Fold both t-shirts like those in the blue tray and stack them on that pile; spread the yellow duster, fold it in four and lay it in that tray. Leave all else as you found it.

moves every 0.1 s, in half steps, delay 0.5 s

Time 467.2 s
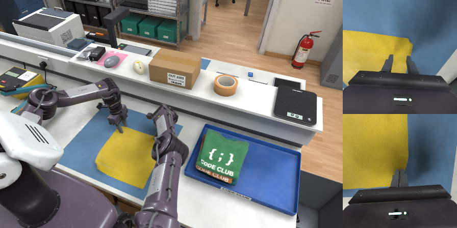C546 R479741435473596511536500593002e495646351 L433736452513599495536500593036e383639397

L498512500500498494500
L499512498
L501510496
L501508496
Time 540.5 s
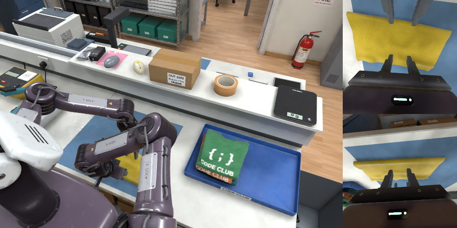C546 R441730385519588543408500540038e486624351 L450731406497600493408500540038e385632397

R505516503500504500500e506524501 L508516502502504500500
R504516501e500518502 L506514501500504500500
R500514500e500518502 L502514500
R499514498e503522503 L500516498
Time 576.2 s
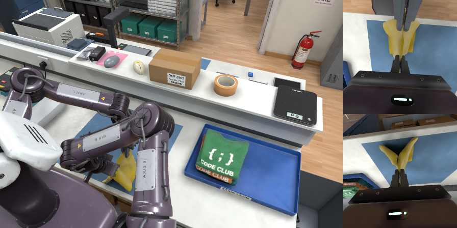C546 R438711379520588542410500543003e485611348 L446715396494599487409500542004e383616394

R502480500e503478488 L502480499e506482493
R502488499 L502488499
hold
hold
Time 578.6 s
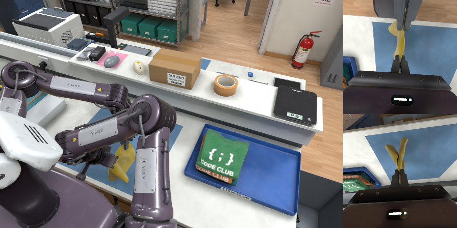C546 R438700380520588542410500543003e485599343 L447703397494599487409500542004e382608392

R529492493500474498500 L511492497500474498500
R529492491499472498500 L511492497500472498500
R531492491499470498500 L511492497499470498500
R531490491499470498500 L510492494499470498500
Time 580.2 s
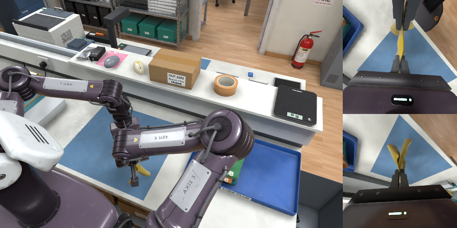C546 R461694377491588547405507470003e525594324 L455698395511599489405507469004e375613393

R531498502502468499500 L511498488500468498500
R531498502502468499500 L513500489500468498500
R529498501502468499500 L514500487502470499500
R528498503501470496500 L514498487503470497500
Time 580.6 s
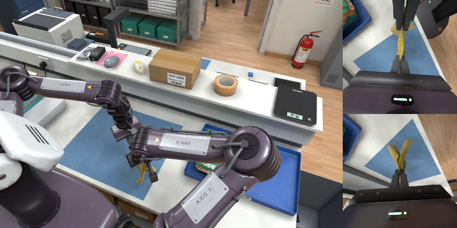C546 R468692377482588544415509448003e536597314 L458696394515599493415509448004e374613393

R526498503501472496500 L512498486503470497500
R524498504502472499500e516518486 L511498488502472499500e519488497
R522500504502472499500e518526488 L511498488502474499500e522476493
R522500502502474499500e512520493 L511498488502474499500e522484495
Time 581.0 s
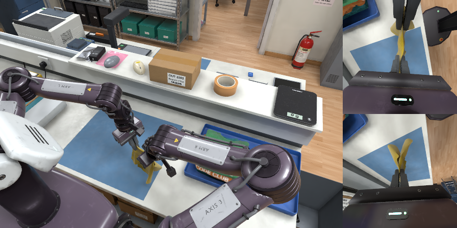C546 R474692378474588541428510432003e544600305 L460696392517599497428510431004e375615394

R518500501500478498500e509514498 L511498488502478499500
R512498501500484498500e506512501 L506498491500484500500
R504498501 L501500496500492500500
hold
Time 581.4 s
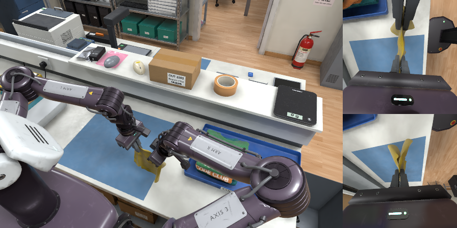C546 R480692379467588535445512417003e548603300 L463696390518598503445513417004e378614394

hold
hold
hold
hold
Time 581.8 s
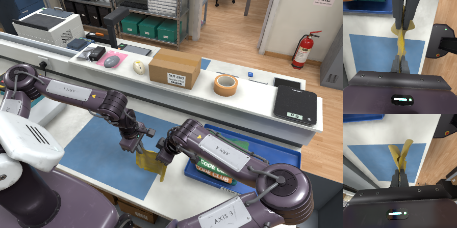C546 R484692380462587530460514409003e550607299 L466696388518598507460514409004e382612393

L496498499
R496500499
hold
L496500499
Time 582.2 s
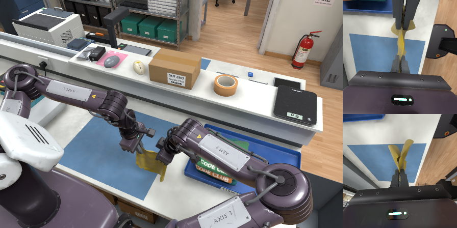C546 R484692380462588530460514409003e550607299 L466696388518598507460514409004e382612393

hold
hold
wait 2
R499498498
B500498500
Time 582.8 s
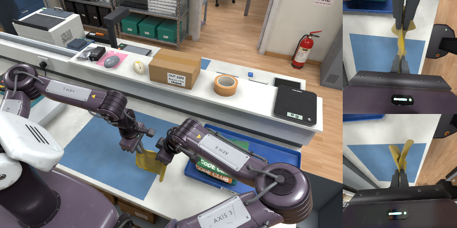C546 R484692380462588530460514409003e550607299 L466696388518598507460514409004e382612393

R499498498500498500500 B500493500
B500486500
B500478500
B500471500
B500464500
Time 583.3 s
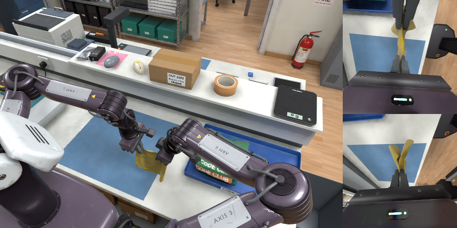C546 R484692380462588530460514409003e550607299 L466696388518598507460514409004e382612393

B500458499
B500453499
B500449500
B500445500
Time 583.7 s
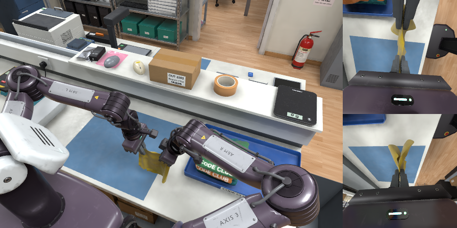C546 R487692379462588530461514409003e555607297 L469696387519598507460514409004e387612391

B500442500
B500439500
B500438500
B500438499
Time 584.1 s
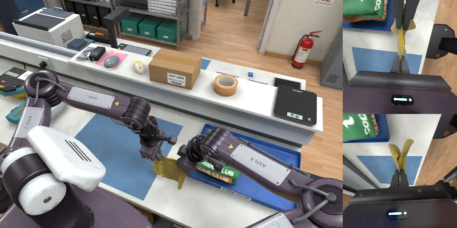C546 R506692370462588530460514409003e572607289 L487696378518598507460514409004e404612384

B500438499
L496498499 B500439500
B500442500
B500446500
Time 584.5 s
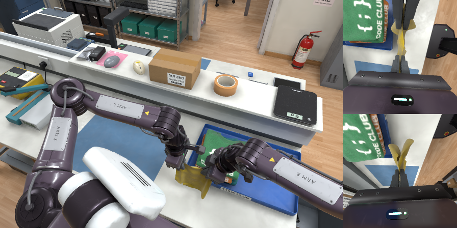C546 R525692362462588530461514409003e595607279 L507696370518598507460514409004e427612374

B500450500
B500455500
B500460499
B500466500
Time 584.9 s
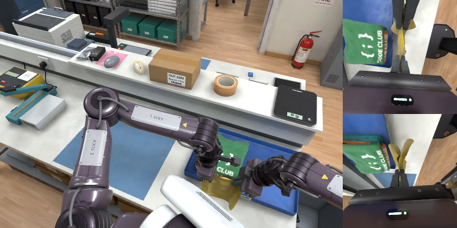C546 R551692350462587530460514409003e620607268 L533696358518598507460514409004e452612363

B500473500
B500480500
B500487500
hold
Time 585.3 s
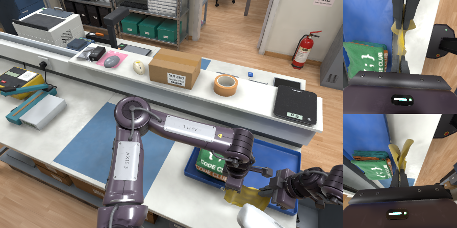C546 R573692341462587530460514409003e640607259 L555696349518598507460514409004e472612354

hold
hold
hold
hold
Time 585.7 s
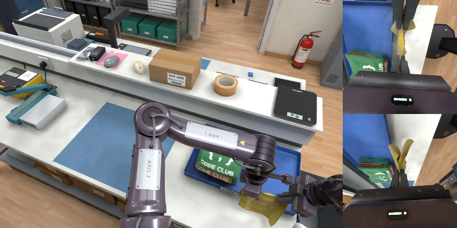C546 R587692335462587530460514409003e652607254 L568696343518598507460514409004e484612349

hold
hold
hold
hold
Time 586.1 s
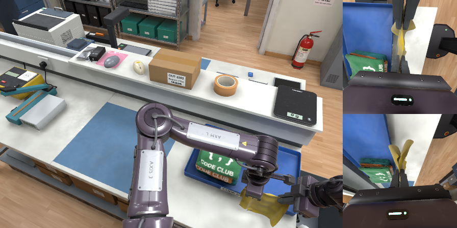C546 R587692335462588530460514409003e653607254 L569696343518598507460514409004e485612348

R506498510502500499500 L506498510502500499500
R515500520 L515500520
R524500529505500497500 L524500529504500499500
R528500534507500498500 L528500536507500498500
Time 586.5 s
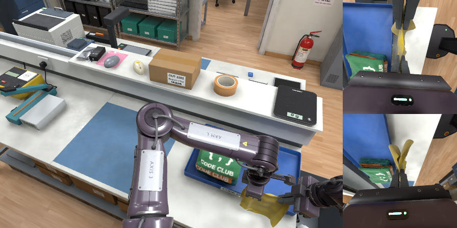C546 R587692335462587530460514409003e653607253 L569696343518598507460514409004e485612348

R529500540507500496500 L531500541507498496500
R530500545507500496500 L530502545507498496500
R533500548509500496500e499516520 L531502547507500496500
R533500550509500496500e501522521 L533500550510500494500
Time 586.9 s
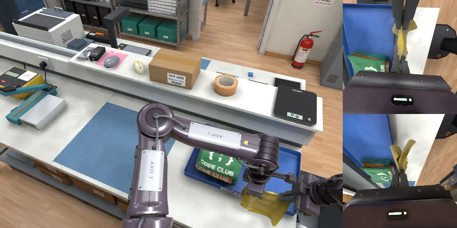C546 R589692337462587531460515409003e653607254 L571696345519598508460515410004e487612348

R533500550509500496500e496514524 L535500550510500494500
R531502549510500494500 L531500549509500496500
R530502551510500494500 L528500551509500496500
R528502551512500495500 L528502553512500495500e528504495
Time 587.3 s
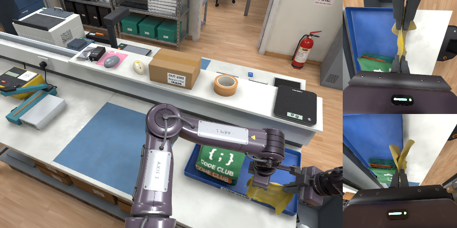C546 R595693345464587534461520410003e652608257 L577696353520597512461519410004e491613348

R527502555512500495500 L529504555512500493500
R529502555512500495500 L529502557512500493500
R529502557512500495500 L527504556512500495500
R527506555512500495500 L527504556512500495500
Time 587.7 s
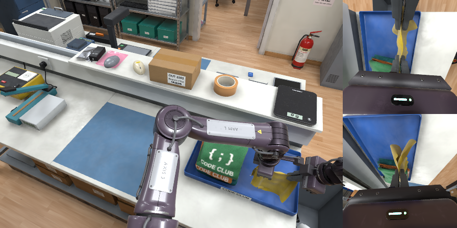C546 R604693358467585541462527412003e652611261 L586697366523595519461527412004e497614348

R524506552512500495500 L523504554512498495500
R522506549512502495500 L521506549512500495500
R521510547510502494500 L519510546512500495500
R519514546509500496500 L519514546509500496500
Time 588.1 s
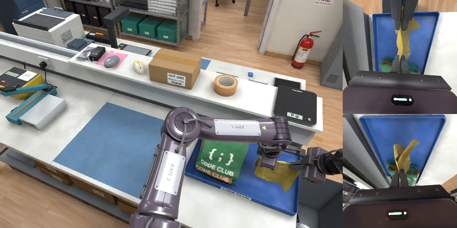C546 R610694370469583547463536414003e650613266 L592698378527593526462535414004e502615347

R520518544509500496500 L517518546507500496500e535520491
R518518542509500496500 L516520543507500496500e531524491
R514516535 L512516532507500496500
R509512523505500497500 L507512522505500497500
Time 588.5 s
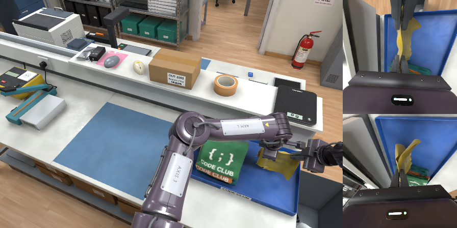C546 R616696381472580553464543417003e647616272 L598699389529590533464542417004e508619346

R501504511 L501506511
L498498501
hold
hold
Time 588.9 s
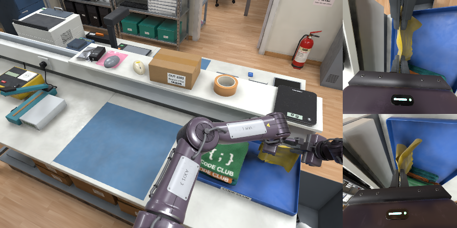C546 R621700392474577559466550420003e644620278 L603704401532586539465549420004e514623345

hold
hold
hold
L495500497
